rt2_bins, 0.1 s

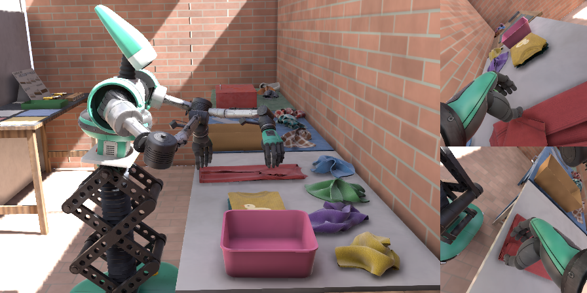R 329 -54 64, 0 -19 -98, 3 98 -19, 45, tips 15 16 124, 21 76 125, 4 75 125, -13 77 121, -28 78 109. L 607 -85 76, 2 -19 -98, -11 98 -19, 41, tips 15 -19 124, 21 -75 126, 4 -75 126, -12 -76 122, -28 -76 109. Base. Camera 425 -1720 600, -1 96 -27, 100 0 -2

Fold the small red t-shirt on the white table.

0 131 125 130 130 128 123 152 128 130 128 128 126 128 128 126 128 128 126 128 128 126 128 123 138 134 130 130 132 158 128 129 128 128 127 128 128 128 128 128 128 128 128 128 128 128 128 128
